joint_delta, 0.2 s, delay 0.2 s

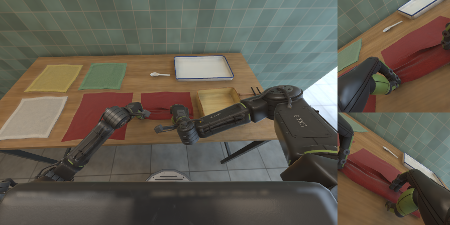R joints 71 25 -115 121 3 -85 116, 418 -25 27, 29 12 -95, 95 3 30, 31, tips 15 24 124, 23 69 125, 6 70 125, -10 40 66, -22 39 60. L joints 11 32 -33 124 12 -78 49, 424 140 16, 4 -17 -98, -100 -3 -4, 0, tips 15 -44 124, 24 -46 124, 7 -50 125, -10 -43 56, -22 -42 51. Torso joints 440. Base. Head 0 57. Camera 92 0 576, 54 0 -84, 0 -100 0

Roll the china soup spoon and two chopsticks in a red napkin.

R496499499495496503501501t500500500i500500500m500500500r500500499l500500499 L498501500498500502500500t503472486i495512495m498512493r500500500l501501500 B500500500
